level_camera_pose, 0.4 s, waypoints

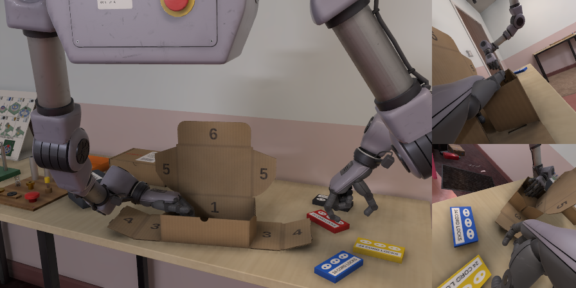R 329 457 953, 24 97 -4, -96 24 17, 37, tips 16 10 114, 24 82 116, 5 43 75, -11 40 66, -27 38 59. L -101 525 1022, 45 86 -26, -88 48 7, 0, tips 56 -103 74, 22 -62 125, 5 -76 131, -13 -68 122, -31 -63 110. Base. Camera 533, 0 27 96, 100 1 0
R582614488524597496404524517037t500500500i500500500m500500500r500500500l500500500 L475631505545586474412548507000t500500500i500500500m500500500r500500500l500500500 B500500500

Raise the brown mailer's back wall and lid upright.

R589616486528596495406528517038i500501501 L473634504542586471411545505000m500515497r501512497
